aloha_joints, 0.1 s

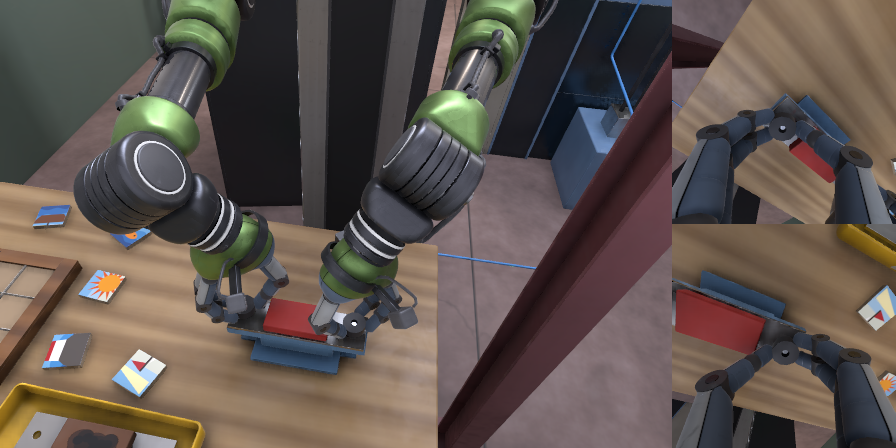R joints 6 6 80 37 -99 72, 478 -200 77, 0 -1 -100, 23 -97 1, 20, tips 0 -19 144, 12 18 146, -12 18 146. L joints -29 13 71 27 -53 134, 512 -61 76, 0 1 -100, 43 -90 -1, 21, tips 0 19 145, 12 -19 146, -12 -18 146. Torso joints 841. Base. Camera 788 -119 558, -68 7 -73, 7 100 4
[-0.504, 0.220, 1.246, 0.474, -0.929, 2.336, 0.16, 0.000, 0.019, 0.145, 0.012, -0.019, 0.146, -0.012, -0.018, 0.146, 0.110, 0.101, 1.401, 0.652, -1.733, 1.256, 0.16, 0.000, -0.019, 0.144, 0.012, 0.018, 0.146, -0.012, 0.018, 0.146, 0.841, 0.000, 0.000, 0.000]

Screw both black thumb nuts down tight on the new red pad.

[-0.450, 0.317, 1.108, 0.695, -1.250, 1.733, 0.05, 0.000, 0.008, 0.140, 0.012, -0.011, 0.143, -0.012, -0.010, 0.143, 0.119, -0.002, 1.520, 0.686, -1.395, 1.702, 0.04, 0.000, -0.008, 0.140, 0.012, 0.011, 0.143, -0.012, 0.010, 0.143, 0.841, 0.000, 0.000, 0.000]
